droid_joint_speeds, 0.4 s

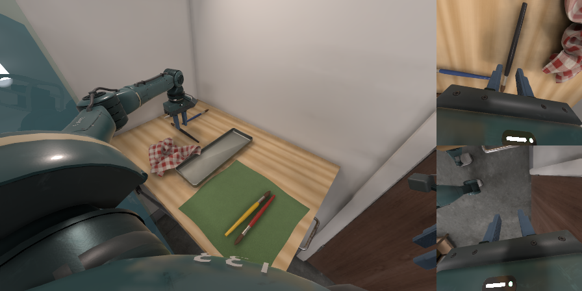R joints 70 46 -67 111 80 -103 -28, 427 -196 936, 0 -1 -100, 100 -2 0, 36. L joints 67 61 -65 50 78 -87 -109, 494 576 865, 0 0 -100, -100 10 0, 29. Torso joints 375. Base. Head 38 42. Camera 95 51 1310, 59 46 -67, 62 -79 0

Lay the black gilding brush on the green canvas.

[0.00, 0.00, 0.00, 0.00, 0.00, 0.00, 0.00, 0.67, -0.09, -0.05, 0.01, -0.08, 0.00, 0.13, -0.05, 0.77, 0.000, 0.000, 0.000, 0.000, 0.00, 0.00]
